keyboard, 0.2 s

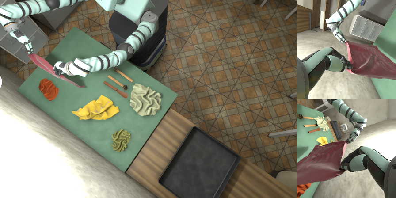R -634 929 492, -4 86 -52, 79 -29 -55, 0, tips 14 36 105, 18 44 105, 4 41 106. L -459 930 370, -46 86 -22, 80 29 -53, 0, tips 11 -46 101, 17 -35 102, 2 -43 108. Base. Camera 1245, -1 97 25, 100 1 0

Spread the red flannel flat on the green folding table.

R> d5 f23 w8 i1 j1 L> d6 f22 w7 l2
